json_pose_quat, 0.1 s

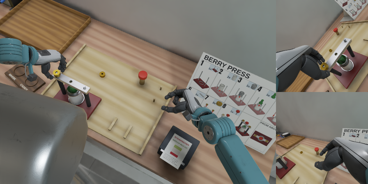R 468 -101 225, -15 73 -67, 98 19 0, 15, tips 15 25 125, 15 68 126, 7 44 74. L 391 325 182, -1 0 -100, -98 21 1, 34, tips 15 -22 125, 21 -71 125, 4 -71 125. Camera 50 -179 960, 47 21 -86, 49 -87 5
{"right": {"position": [0.468, -0.101, 0.225], "rotation": [0.316, -0.579, -0.705, -0.260], "gripper": 0.015, "thumb": [0.015, 0.025, 0.125], "index": [0.015, 0.068, 0.126], "middle": [0.007, 0.044, 0.074]}, "left": {"position": [0.391, 0.325, 0.182], "rotation": [0.003, 0.628, -0.778, -0.003], "gripper": 0.034, "thumb": [0.015, -0.022, 0.125], "index": [0.021, -0.071, 0.125], "middle": [0.004, -0.071, 0.125]}}

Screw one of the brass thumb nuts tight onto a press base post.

{"right": {"gripper": 0.016, "thumb": [0.015, 0.026, 0.125], "middle": [0.006, 0.044, 0.074]}, "left": {"position": [0.394, 0.325, 0.183], "rotation": [0.003, 0.783, -0.622, -0.001], "middle": [0.004, -0.072, 0.125]}}
